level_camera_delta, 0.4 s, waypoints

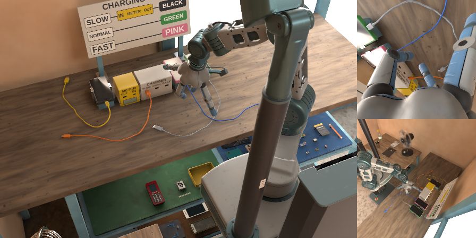R 40 1028 1073, -13 97 21, -73 5 -68, 26, tips 0 -22 158, 124 0 138, 0 23 157, -124 0 138. Base. Camera 1123, 0 74 68, 100 0 0

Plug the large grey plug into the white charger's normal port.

R430518417477466481501t500500500i500500500m500500500r500500500 B500500500
